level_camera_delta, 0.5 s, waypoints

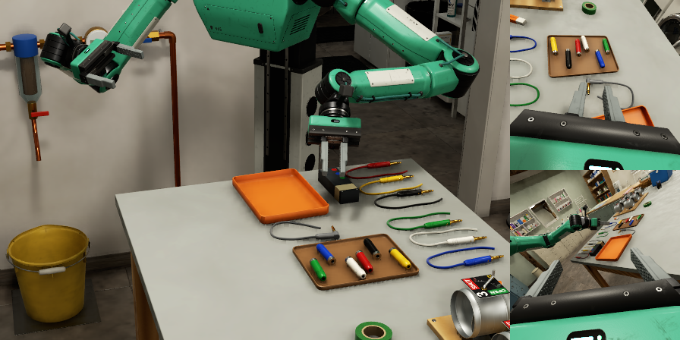R -310 623 1953, 87 7 -49, -48 35 -80, 110. L 169 742 1634, -6 58 -81, -100 -4 4, 26. Camera 1752, 0 41 91, 100 0 0

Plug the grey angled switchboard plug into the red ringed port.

R500500500500500500500 L501573453522483496492
